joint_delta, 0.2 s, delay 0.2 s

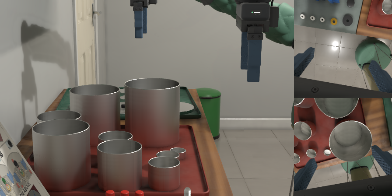R joints 114 22 -88 104 -66 94 -96, 635 83 332, 0 0 -100, 0 -100 0, 110. L joints 39 129 -27 130 124 -85 16, 383 567 316, 0 0 -100, 0 -100 0, 110. Torso joints 488. Base. Camera 486 1470 479, 9 -97 -24, -100 -9 0

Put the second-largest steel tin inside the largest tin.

R492505495496491499489460 L433472569506494517557460 B500500500
